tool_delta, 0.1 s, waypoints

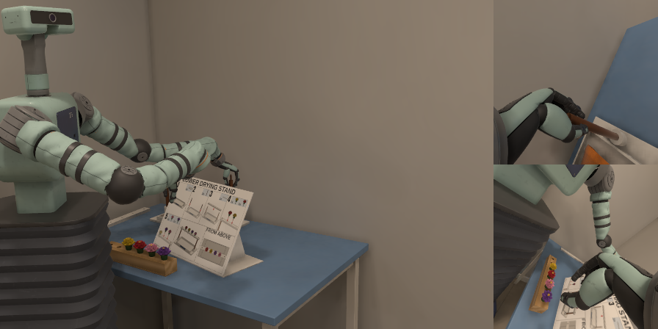R -252 440 1589, -19 96 19, -54 -26 80, 15, tips 13 20 104, 13 59 105, 6 36 62. L -78 558 2155, -1 100 0, -86 -1 -51, 9, tips 12 -27 104, 20 -47 105, 6 -49 104. Base. Camera 746, -1 21 98, 100 2 0

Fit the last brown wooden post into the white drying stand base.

R500501500501500500501t500500500i500500500m500499499 L500500510500500500491t500491497i499502499m499506497 B500500500
